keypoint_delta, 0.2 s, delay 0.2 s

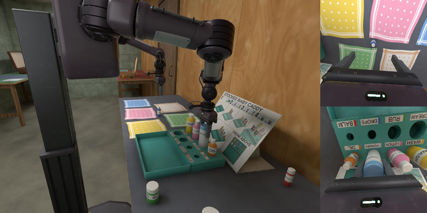R 229 379 727, 0 100 0, -27 0 96, 49. L -3 292 1220, 0 100 0, -26 0 97, 110. Base. Camera 493, 0 32 95, 100 -1 0

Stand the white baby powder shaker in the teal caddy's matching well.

R500516500499499504502499494 L500500500500500500500500500
